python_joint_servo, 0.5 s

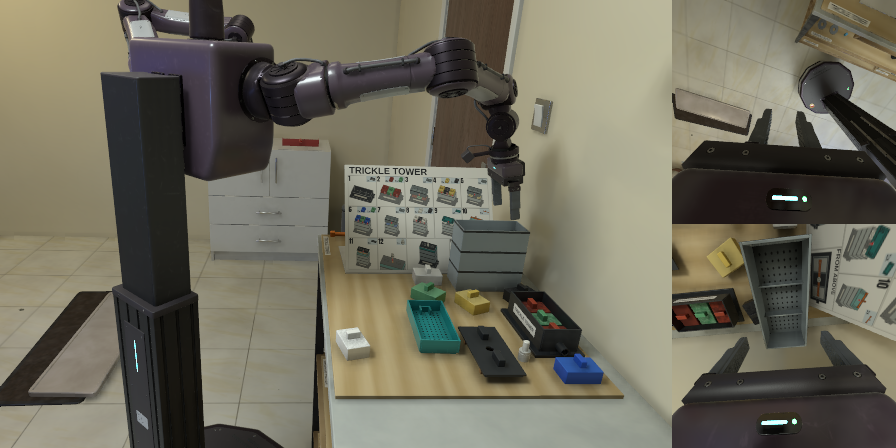R joints 116 58 -130 72 -71 8 -30, 555 -509 226, 14 -15 -98, 74 67 0, 104. L joints 147 57 -130 126 -82 28 117, 384 258 335, 0 0 -100, -55 -83 -1, 34. Torso joints 853. Base. Camera -642 -909 584, 74 58 -34, 63 -78 5
right.servo_j([2.023, 1.017, -2.270, 1.256, -1.239, 0.141, -0.519])
right.gripper.move(0.104)
left.servo_j([2.574, 0.998, -2.276, 2.204, -1.436, 0.494, 2.038])
left.gripper.move(0.034)
torso.move(0.853)
base.move(0.000, 0.000, 0.000)

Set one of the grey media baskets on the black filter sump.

right.servo_j([1.882, 1.026, -2.205, 1.244, -1.166, 0.091, -0.509])
